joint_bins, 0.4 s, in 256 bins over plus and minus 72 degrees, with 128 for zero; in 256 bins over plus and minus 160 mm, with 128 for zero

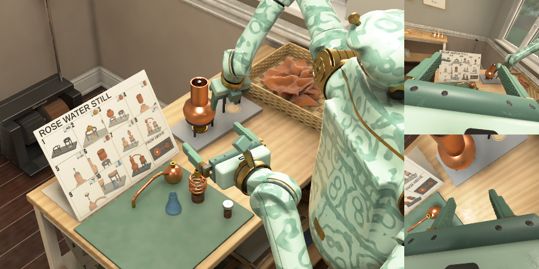R joints 12 115 -56 127 72 -58 140, 226 -563 221, 5 -37 -93, -98 -18 1, 65. L joints 55 27 -40 130 -132 56 -3, 396 -43 544, 31 -95 -7, -95 -31 2, 110. Torso joints 446. Base. Camera 627 830 1319, -18 -74 -65, -97 23 0

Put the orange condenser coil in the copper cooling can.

124 101 152 136 134 88 138 118 128 128 128 128 128 128 128 255 128 128 128 128
